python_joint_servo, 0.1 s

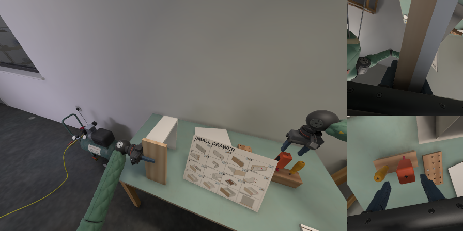R joints 107 96 -118 119 -97 81 -135, 524 -620 261, 0 0 -100, 36 93 0, 64. L joints 2 16 -6 112 110 -98 -62, 525 99 204, -35 -94 0, 93 -35 -12, 33. Torso joints 830. Base. Camera 144 -6 802, 78 0 -62, 0 -100 0
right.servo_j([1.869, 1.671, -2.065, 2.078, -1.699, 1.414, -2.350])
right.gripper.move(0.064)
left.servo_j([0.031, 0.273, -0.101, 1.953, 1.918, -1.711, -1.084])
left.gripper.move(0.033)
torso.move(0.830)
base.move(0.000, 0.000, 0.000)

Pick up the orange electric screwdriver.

right.servo_j([1.869, 1.672, -2.064, 2.079, -1.700, 1.415, -2.351])
left.servo_j([0.031, 0.273, -0.102, 1.952, 1.919, -1.711, -1.083])
left.gripper.move(0.000)
